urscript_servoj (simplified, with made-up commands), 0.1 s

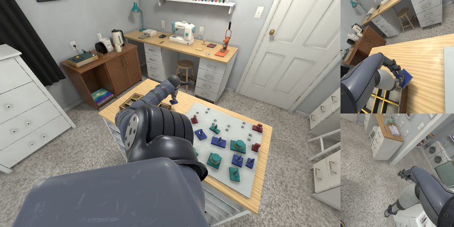R joints 103 39 -74 117 -107 98 -106, 496 -113 1293, 0 0 -100, 100 0 0, 96, tips 15 -12 123, 21 106 124, 4 106 125, -13 107 122, -28 104 102. L joints -31 44 52 86 24 -70 49, 223 772 953, 1 0 -100, -11 -99 0, 8, tips 15 -36 124, 24 -58 125, 6 -61 125, -10 -43 56, -22 -42 50. Torso joints 829. Base. Head 79 46. Camera 65 79 1542, 13 68 -72, 98 -19 0
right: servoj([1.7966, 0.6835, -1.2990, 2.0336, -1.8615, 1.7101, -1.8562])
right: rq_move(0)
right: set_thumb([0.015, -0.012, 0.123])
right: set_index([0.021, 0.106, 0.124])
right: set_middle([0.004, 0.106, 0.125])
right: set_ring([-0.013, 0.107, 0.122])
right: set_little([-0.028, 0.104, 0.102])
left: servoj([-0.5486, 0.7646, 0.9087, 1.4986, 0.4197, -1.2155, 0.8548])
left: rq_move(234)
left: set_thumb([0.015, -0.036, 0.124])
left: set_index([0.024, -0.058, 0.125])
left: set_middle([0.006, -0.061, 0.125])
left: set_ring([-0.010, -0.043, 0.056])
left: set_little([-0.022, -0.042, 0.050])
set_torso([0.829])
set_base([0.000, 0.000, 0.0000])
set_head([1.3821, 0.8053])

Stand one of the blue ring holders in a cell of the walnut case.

left: servoj([-0.5386, 0.7309, 0.9584, 1.4947, 0.3241, -1.3149, 0.9908])
left: rq_move(255)
left: set_thumb([0.017, -0.048, 0.120])
left: set_index([0.023, -0.052, 0.123])
left: set_middle([0.006, -0.054, 0.122])
left: set_little([-0.021, -0.041, 0.051])
set_base([0.000, 0.000, -0.0001])
set_head([1.3809, 0.8059])
